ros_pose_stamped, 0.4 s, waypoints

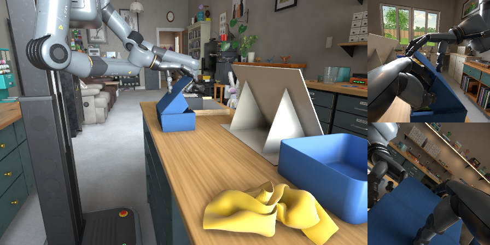R 447 -50 977, 43 0 -90, 90 -1 43, 96, tips 17 -13 122, 29 104 124, 6 107 125, -18 107 121. L 445 45 933, -67 -39 -63, -17 91 -38, 17, tips 17 -30 123, 25 -63 125, 6 -63 124, -13 -42 59. Base. Camera 194 -1040 1096, 25 93 -27, 97 -26 -1
right_pose: {position: {x: 0.4473, y: -0.0500, z: 0.9771}, orientation: {x: 0.694, y: 0.685, z: 0.159, w: 0.155}}
right_gripper: {position: 0.0960}
right_thumb: {thumb_x: 0.0167, thumb_y: -0.0132, thumb_z: 0.1215}
right_index: {index_x: 0.0288, index_y: 0.1038, index_z: 0.1240}
right_middle: {middle_x: 0.0056, middle_y: 0.1071, middle_z: 0.1249}
right_ring: {ring_x: -0.0180, ring_y: 0.1068, ring_z: 0.1214}
left_pose: {position: {x: 0.4452, y: 0.0452, z: 0.9334}, orientation: {x: 0.004, y: -0.904, z: 0.213, w: 0.370}}
left_gripper: {position: 0.0169}
left_thumb: {thumb_x: 0.0167, thumb_y: -0.0299, thumb_z: 0.1232}
left_index: {index_x: 0.0250, index_y: -0.0633, index_z: 0.1247}
left_middle: {middle_x: 0.0056, middle_y: -0.0633, middle_z: 0.1242}
left_ring: {ring_x: -0.0134, ring_y: -0.0416, ring_z: 0.0595}
base: {forward: 0.0000, left: 0.0000, turn_left: 0.000}

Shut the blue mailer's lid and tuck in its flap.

right_pose: {position: {x: 0.4466, y: -0.0504, z: 0.9752}, orientation: {x: 0.693, y: 0.686, z: 0.156, w: 0.155}}
right_thumb: {thumb_x: 0.0168, thumb_y: -0.0119, thumb_z: 0.1223}
right_index: {index_x: 0.0288, index_y: 0.0997, index_z: 0.1249}
right_middle: {middle_x: 0.0056, middle_y: 0.1072, middle_z: 0.1249}
right_ring: {ring_x: -0.0179, ring_y: 0.1065, ring_z: 0.1214}
left_pose: {position: {x: 0.4578, y: 0.0722, z: 0.9462}, orientation: {x: 0.032, y: -0.888, z: 0.280, w: 0.363}}
left_gripper: {position: 0.0369}
left_thumb: {thumb_x: 0.0172, thumb_y: -0.0196, thumb_z: 0.1239}
left_index: {index_x: 0.0256, index_y: -0.0731, index_z: 0.1248}
left_middle: {middle_x: 0.0056, middle_y: -0.0728, middle_z: 0.1243}
left_ring: {ring_x: -0.0132, ring_y: -0.0405, ring_z: 0.0665}
base: {forward: -0.0001, left: 0.0000, turn_left: 0.000}
